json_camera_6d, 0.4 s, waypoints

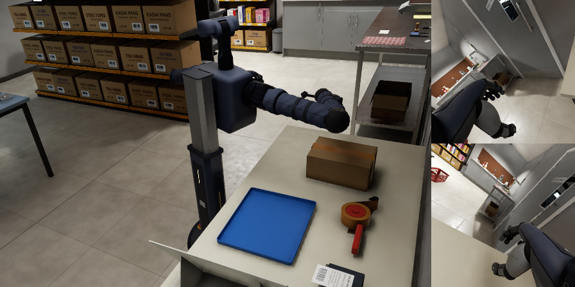R 580 -160 1810, 28 67 69, 53 -71 47, 50, tips 15 14 124, 24 79 125, 7 79 125, -10 40 66, -22 39 60. L 244 -345 2190, 40 72 56, -83 55 -11, 70, tips 15 -5 124, 21 -90 125, 4 -90 125, -13 -90 122, -28 -92 108. Base. Camera 1786, -9 -87 -49
{"right": {"position": [0.580, -0.160, 1.810], "rotation": [-0.800, -0.233, 0.554, 0.529, -0.709, 0.466], "gripper": 0.050, "thumb": [0.015, 0.014, 0.124], "index": [0.024, 0.079, 0.125], "middle": [0.007, 0.079, 0.125], "ring": [-0.010, 0.040, 0.066], "little": [-0.022, 0.039, 0.060]}, "left": {"position": [0.244, -0.345, 2.190], "rotation": [0.388, 0.423, -0.819, -0.831, 0.545, -0.112], "gripper": 0.070, "thumb": [0.015, -0.005, 0.124], "index": [0.021, -0.090, 0.125], "middle": [0.004, -0.090, 0.125], "ring": [-0.013, -0.090, 0.122], "little": [-0.028, -0.092, 0.108]}, "base": [0.000, 0.000, 0.000]}

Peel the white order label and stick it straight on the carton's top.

{"right": {"position": [0.579, -0.159, 1.808], "rotation": [-0.799, -0.232, 0.554, 0.529, -0.710, 0.465], "gripper": 0.050, "thumb": [0.016, 0.014, 0.124], "index": [0.024, 0.079, 0.125], "middle": [0.007, 0.078, 0.125], "ring": [-0.010, 0.040, 0.066], "little": [-0.021, 0.039, 0.059]}, "left": {"position": [0.243, -0.345, 2.188], "rotation": [0.388, 0.423, -0.818, -0.830, 0.546, -0.111], "gripper": 0.070, "thumb": [0.016, -0.005, 0.125], "index": [0.021, -0.089, 0.125], "middle": [0.004, -0.089, 0.125], "ring": [-0.012, -0.089, 0.122], "little": [-0.028, -0.092, 0.109]}, "base": [-0.008, 0.001, -0.231]}
